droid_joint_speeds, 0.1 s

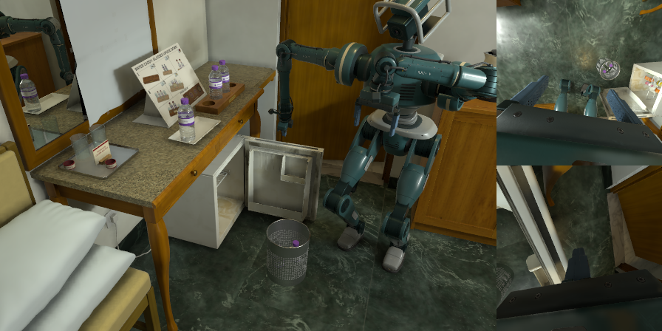R joints -2 94 -93 96 -130 20 -66, -44 -591 546, -34 -20 -92, -89 -26 38, 0. L joints 115 23 -95 84 112 -97 62, 474 81 993, 0 0 -100, 0 -100 0, 110. Torso joints 258. Base. Camera 1659 496 1580, -67 -53 -53, -62 79 0

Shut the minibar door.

[-0.02, -0.46, 0.00, -0.50, 0.06, -0.07, -0.11, 1.00, 0.00, 0.00, 0.00, 0.00, 0.00, 0.00, 0.00, 0.00, 0.000, 0.000, 0.000, 0.00]
